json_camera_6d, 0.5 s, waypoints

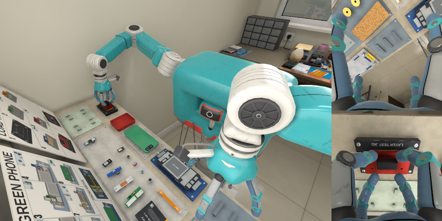R -318 -51 882, -3 79 62, 0 62 -79, 41, tips 0 -27 123, 27 0 123, 0 27 123, -26 0 123. L 110 152 338, -2 78 62, -75 -42 51, 126, tips 0 73 123, 73 0 123, 0 -73 123, -73 0 123. Base. Camera 565, 2 -79 -62
{"right": {"position": [-0.318, -0.051, 0.882], "rotation": [1.000, 0.022, 0.018, 0.000, 0.618, -0.786], "gripper": 0.041, "thumb": [0.000, -0.027, 0.123], "index": [0.027, 0.000, 0.123], "middle": [0.000, 0.027, 0.123], "ring": [-0.026, 0.000, 0.123]}, "left": {"position": [0.110, 0.152, 0.338], "rotation": [-0.666, 0.452, -0.594, -0.746, -0.424, 0.514], "gripper": 0.126, "thumb": [0.000, 0.073, 0.123], "index": [0.073, 0.000, 0.123], "middle": [0.000, -0.073, 0.123], "ring": [-0.073, 0.000, 0.123]}, "base": [0.000, 0.000, 0.000]}

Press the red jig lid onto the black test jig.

{"right": {"position": [-0.314, -0.106, 0.842], "rotation": [1.000, 0.022, 0.017, 0.000, 0.618, -0.786], "gripper": 0.041, "thumb": [0.000, -0.028, 0.123], "index": [0.027, 0.000, 0.123], "middle": [0.000, 0.027, 0.123], "ring": [-0.027, 0.000, 0.123]}, "left": {"position": [0.110, 0.152, 0.338], "rotation": [-0.666, 0.452, -0.594, -0.746, -0.424, 0.513], "gripper": 0.126, "thumb": [0.000, 0.073, 0.123], "index": [0.073, 0.000, 0.123], "middle": [0.000, -0.073, 0.123], "ring": [-0.073, 0.000, 0.123]}, "base": [0.000, 0.000, 0.000]}
